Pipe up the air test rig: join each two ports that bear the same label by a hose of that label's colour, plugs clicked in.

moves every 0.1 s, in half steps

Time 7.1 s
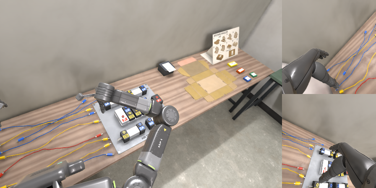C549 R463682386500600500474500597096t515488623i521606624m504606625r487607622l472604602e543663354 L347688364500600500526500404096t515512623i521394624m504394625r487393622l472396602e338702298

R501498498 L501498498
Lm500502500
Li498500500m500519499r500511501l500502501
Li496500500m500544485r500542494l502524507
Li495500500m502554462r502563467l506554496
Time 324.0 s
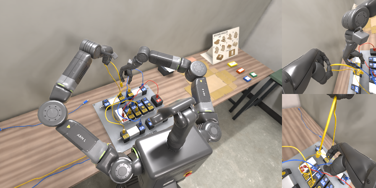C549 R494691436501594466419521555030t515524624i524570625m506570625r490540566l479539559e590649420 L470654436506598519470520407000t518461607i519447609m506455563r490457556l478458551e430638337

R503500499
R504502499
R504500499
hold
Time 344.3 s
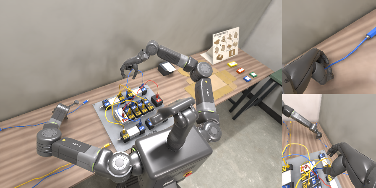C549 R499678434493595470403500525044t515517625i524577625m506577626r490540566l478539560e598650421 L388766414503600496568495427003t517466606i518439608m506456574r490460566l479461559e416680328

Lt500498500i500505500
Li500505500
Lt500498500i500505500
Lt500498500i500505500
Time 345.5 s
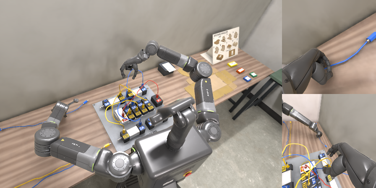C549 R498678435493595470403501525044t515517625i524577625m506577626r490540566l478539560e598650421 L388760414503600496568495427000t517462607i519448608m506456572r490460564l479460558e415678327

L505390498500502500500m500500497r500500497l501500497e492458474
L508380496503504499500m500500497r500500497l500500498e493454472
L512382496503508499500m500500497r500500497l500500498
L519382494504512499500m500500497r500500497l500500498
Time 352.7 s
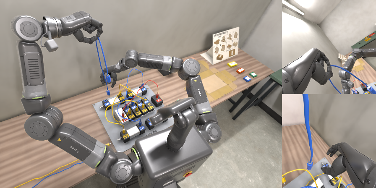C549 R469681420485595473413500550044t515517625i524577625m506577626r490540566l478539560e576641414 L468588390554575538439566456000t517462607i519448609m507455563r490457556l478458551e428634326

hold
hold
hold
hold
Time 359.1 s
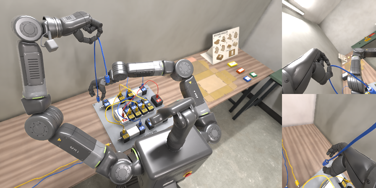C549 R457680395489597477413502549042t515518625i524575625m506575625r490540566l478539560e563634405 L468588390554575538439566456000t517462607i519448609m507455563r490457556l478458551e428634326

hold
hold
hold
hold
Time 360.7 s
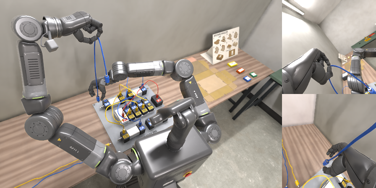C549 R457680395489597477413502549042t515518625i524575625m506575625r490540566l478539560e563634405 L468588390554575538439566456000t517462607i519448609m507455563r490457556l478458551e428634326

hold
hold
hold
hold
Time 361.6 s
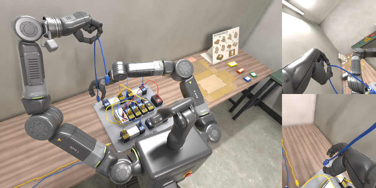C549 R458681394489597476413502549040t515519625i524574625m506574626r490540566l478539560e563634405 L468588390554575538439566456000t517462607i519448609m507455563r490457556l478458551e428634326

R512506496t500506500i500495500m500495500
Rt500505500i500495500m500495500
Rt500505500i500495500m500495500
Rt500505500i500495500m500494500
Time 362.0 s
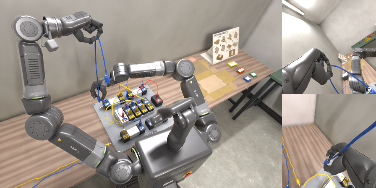C549 R459682394489596476413502549026t515526625i524567625m506567626r490540566l478539560e564635406 L468588390554575538439566456000t517462607i519448609m507455563r490457556l478458551e428634326

Rt500506500i500495500m500494500
Rt500505500i500495500m500494500
Rt500506500i500495500m500494500
Rt500506500i500495500m500494500
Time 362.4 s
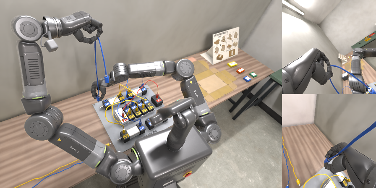C549 R459682394489596476413502549013t515532625i524561625m506560626r490540566l478539560e564635406 L468588390554575538439566456000t517462607i519448609m507455563r490457556l478458551e428634326

Rt500501500i500495500m500499500
Rt500506498i500498499m500497498
Rt501515495i499495498m499493497r500500498l501500498
Rt502523491i498492496m499490495r500500497
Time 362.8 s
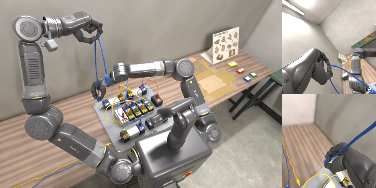C549 R459682394489596476413502549010t515534625i524559625m506558626r490540566l479539559e564635406 L468588390554575538439566456000t517462607i519448609m507455563r490457556l478458551e428634326

Rt502518494i498492497m499491496r500500497l501500497
Rr500500497
Rt501516494i498491497r500500497l501500498
Rt501517494r500500497l500500498
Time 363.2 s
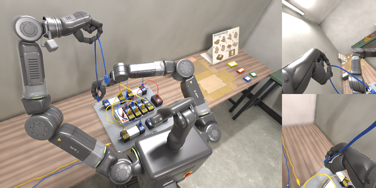C549 R459682394489596476413502549008t516535624i523560625m505557625r490540562l479539556e564635406 L468588390554575538439566456000t517462607i519448609m507455563r490457556l478458551e428634326

Ri499490497r500500497l500500498
Rt501518494l500500498
Rm500491496r500501497l500501498
Rt501519493l500501498
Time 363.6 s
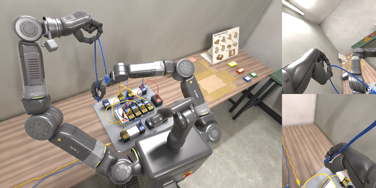C549 R459682394489596476413502549008t516535624i524560625m505557625r490540559l479540553e564635406 L468588390554575538439566456000t517462607i519448609m507455563r490457556l478458551e428634326

Ri498490496l500501498
R504500514i497489496r500501499 L500500511499496502500
R504502537502502501500t501520492m500490495r500501499l500501499 L496506530494492504500
R507506566505502504500i498489496r500501499 L490512554491486507500
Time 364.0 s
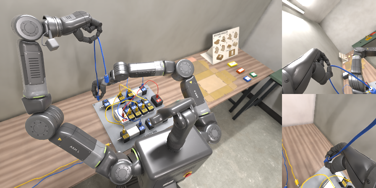C549 R459682397489597477413502550008t516536624i523560625m506557625r490541557l478541551e565636407 L467588393552577538439564453000t517462607i519448609m507455563r490457556l478458551e429633327

R507508589507502505500t501521492r500501499 L488518572488482511500
R507508602508504503500i498488496r500501499e502528518 L487520580485478512500
R508510604508504503500r499501499e497528516 L488522578485478512500
R508518598509504503500t501522492e499532516 L484528571487478512500
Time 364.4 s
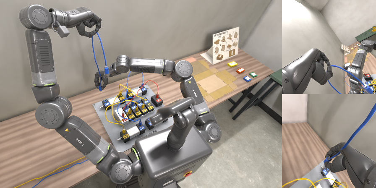C549 R459684418486597481414498552008t516536624i524560625m506557625r490542556l478541551e566642411 L463593409540584537443554439000t517462607i519448609m507455563r490457556l478458551e436628335

R507530596509504503500i498488495e496540518 L482540570487478512500
R506546580508502503500e494544517 L478558562485478512500
R504564563506502502500e495546515 L476576551486478510500
R503578541e497546514 L472588533488478511500
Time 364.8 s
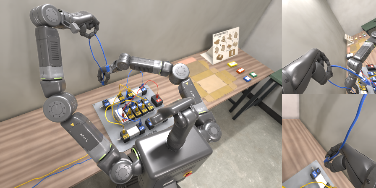C549 R460695436484598486415494553008t515536624i524559625m506557625r489543556l478542551e565651414 L457606422528590533449543425000t517462607i519448609m507455563r490457556l478458551e438630339

R502582524e500542513 L471594517488480511500e452540475
R503586510e500540513 L472596501488482511500e449540463
R504588501 L477598492488482511500e451544458
R505590498 L479600488488480511500e457542460
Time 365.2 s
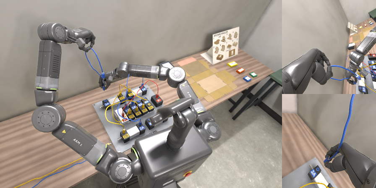C549 R459713439484598487416493553008t515536624i524559625m506557625r489543556l478542551e565660417 L450627423517595527458532415000t517462607i519448609m507455563r490457556l478458551e428638332

R503588499501500503500 L479598488489482509500e463538462
R503576499 L481586487489484507500
R503566499 L485574488489486507500
R503550499 L491554490492490506500
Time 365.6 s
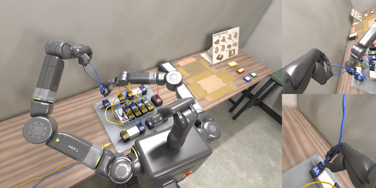C549 R459730439483598487416493553008t515536624i524559625m506557625r489543556l478542551e564668418 L445646421509597521467523408000t517462607i519448609m507455563r490457556l478458551e421645324

R503538499 L494540494494492504500
R504520499 L496524494497494503500
hold
R503498499t500522491
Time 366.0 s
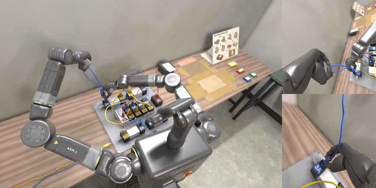C549 R459736439483598487416492553008t515536624i524559625m506557625r489543556l478542551e563671418 L443653420506598518471519406000t517462607i519448609m507455563r490457556l478458551e420647322

hold
hold
R503496499
hold
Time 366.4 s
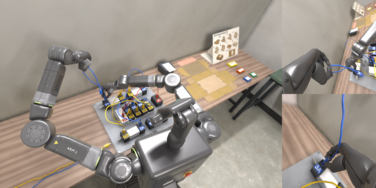C549 R459736439483598488416492553008t515536624i524559625m506558625r489543556l478542551e563671418 L443652420506598518471519406000t517462607i519448609m507455563r490457556l478458551e420647323

R503494499 L504498499
hold
hold
hold
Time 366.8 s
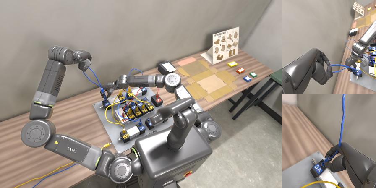C549 R459736439483598488416492553008t515536624i524559625m506558625r489543556l478542551e563671418 L443653420506598518471519406000t517462607i519448609m507455563r490457556l478458551e420647323

R505500498502500501500
R505502498504500499500
R503502497504500499500
R503504497504500499500
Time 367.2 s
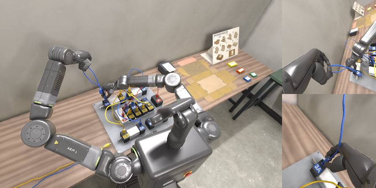C549 R460736439484598490416491553008t515536624i524559625m506558625r489543556l478542551e563671418 L443653420506598518471519406000t517462607i519448609m507455563r490457556l478458551e420647323

R503506497
R503508497
R503510497
R504510499
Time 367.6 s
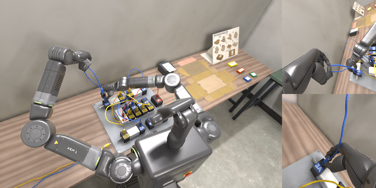C549 R460739439484598491416491553008t515536624i524559625m506558625r489543556l478542551e563671418 L443653420506598518471519406000t517462607i519448609m507455563r490457556l478458551e420647323

hold
hold
R503502499
hold
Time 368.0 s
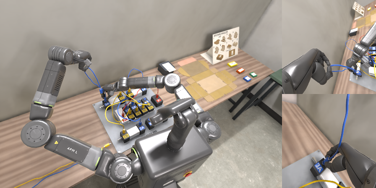C549 R460739439484598491416491553008t515536624i524560625m506558625r489543556l478542551e563672418 L443653420506598518471519406000t517462607i519448609m507455563r490457556l478458551e420647323

hold
R505508498 L504496499
R505514498
R505520498
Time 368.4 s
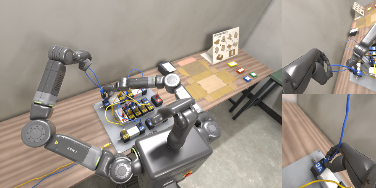C549 R460740439483598491416491553008t515536624i524559625m506558625r489543556l478542551e563672418 L444652420506598518471519406000t517462607i519448609m507455563r490457556l478458551e420647323

R505522498e492504497
R506526496e492506497
R506528496
R505526498t501520492i497487495m500488494
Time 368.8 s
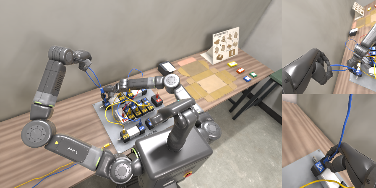C549 R460742439483598491416490553007t515537624i524560625m506558625r489543556l478542551e563672418 L444652420506598518471519406000t517462607i519448609m507455563r490457556l478458551e420647323

hold
hold
hold
hold
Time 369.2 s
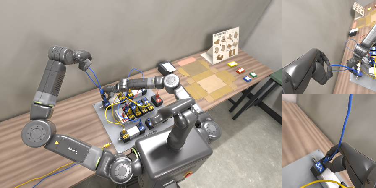C549 R460742440482598491416490553007t515537624i524560625m507558625r489543556l478542551e563673418 L444652420506598518471519406000t517462607i519448609m507455563r490457556l478458551e420647323

R506520494499500497500
hold
R506518494
R506512496
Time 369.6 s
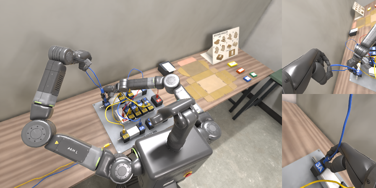C549 R460742439482598491416489553007t515537624i524560625m507558625r489543556l478542551e563673418 L444652420506598518471519406000t517462607i519448609m507455563r490457556l478458551e420647323

R504506495
R503500497
R501494496
hold
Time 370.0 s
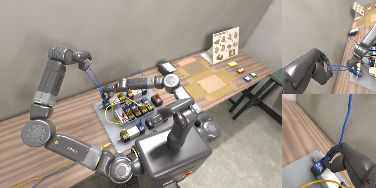C549 R460742439484598491416491553008t515536624i524560625m507558625r489543556l478542551e562672418 L443653420506598518471519406000t517462607i519448609m507455563r490457556l478458551e420647323

R503494497
Rt503520493m498488495
hold
hold
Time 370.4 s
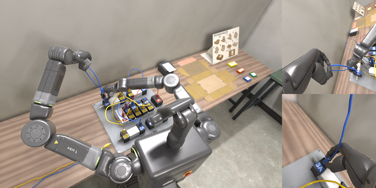C549 R460742439484598491416491553008t514536624i523560625m506558626r489543556l478542551e562672418 L443652420506598518471519406000t517462607i519448609m507455563r490457556l478458551e420647323

hold
hold
hold
Rt503519493m500489495
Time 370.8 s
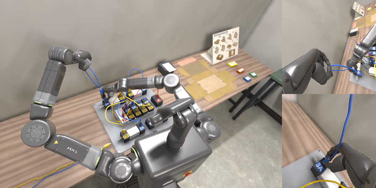C549 R460742439484598491416491553008t514536624i523560625m506558626r489543556l478542551e562672418 L444652420506598518471519406000t517462607i519448609m507455563r490457556l478458551e420647323

Rt502509497i499494498m500495498
R504498499t500499500i500501500m499500500
Rm499501500
Rt500499500i500501500m500502500
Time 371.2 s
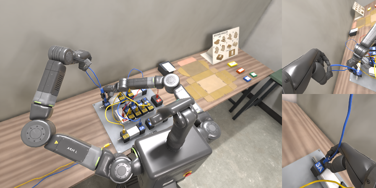C549 R460741439484598491416491553011t514534624i524562625m505559626r489543556l478542551e563672418 L444652420506598518471519406000t517462607i519448609m507455563r490457556l478458551e420647323

Rt500498500i500502500m500502500
R504496501t500497500i500503500m500503500
R508480507t500491500i500510500m500509500r500498503l500499501 L503498499
R516458514i500508500r500498506l501498505
